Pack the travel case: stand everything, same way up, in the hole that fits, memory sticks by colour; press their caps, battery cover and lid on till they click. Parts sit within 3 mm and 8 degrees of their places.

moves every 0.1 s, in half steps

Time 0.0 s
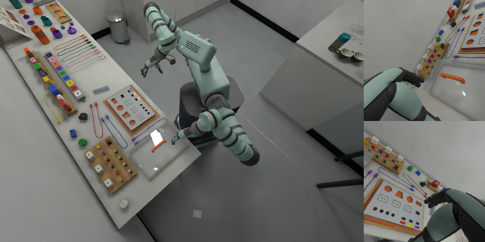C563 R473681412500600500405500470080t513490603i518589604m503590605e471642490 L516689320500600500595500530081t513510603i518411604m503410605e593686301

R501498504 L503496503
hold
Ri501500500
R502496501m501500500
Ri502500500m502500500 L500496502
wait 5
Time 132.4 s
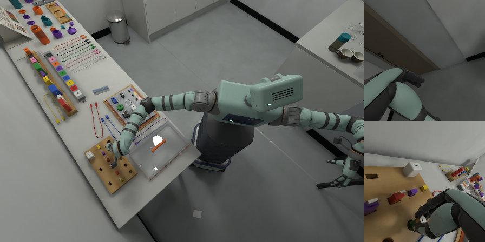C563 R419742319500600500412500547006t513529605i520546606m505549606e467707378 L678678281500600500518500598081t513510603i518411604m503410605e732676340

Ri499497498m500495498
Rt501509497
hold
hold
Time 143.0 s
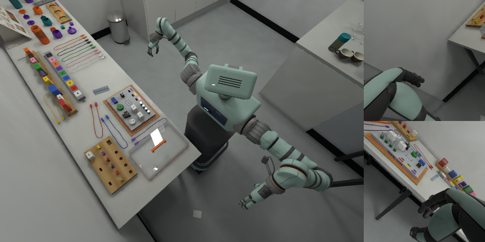C563 R466717491502600502419502442027t513519604i520559605m505559605e533719486 L581678259500600500572500569081t513510603i518411604m503410605e660676275

hold
Re493506497
hold
hold
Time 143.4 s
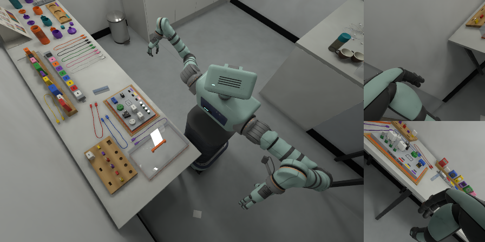C563 R466717491502600502419503442027t513519604i520559605m505559605e530721485 L581678259500600500572500569081t513510603i518411604m503410605e659676275

R490498482t500499500i500502500m500502500
R478498458t500496500i500505500m500505500e496498501
R466500436e495494503
R459500421500498500500
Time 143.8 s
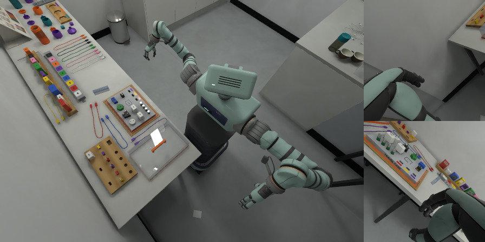C563 R460717480503600502419504442034t513516604i520563605m505563605e529721485 L581678259500600500572500569081t513510603i518411604m503410605e659676275

R453502404
R448502391499498502500e446516488
R448500385e435516485
R450500382498498500500e428510484
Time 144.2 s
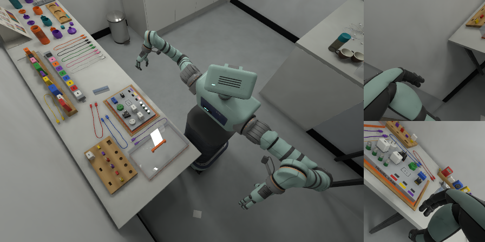C563 R449718457502600502420503441035t513516604i520564605m505564605e518723483 L581678259500600500572500569081t513510603i518411604m503410605e660676275

R453502380e424504481
R455502379497498503500e423502477
R459500378497496503500e422498473
R463500377e417492470
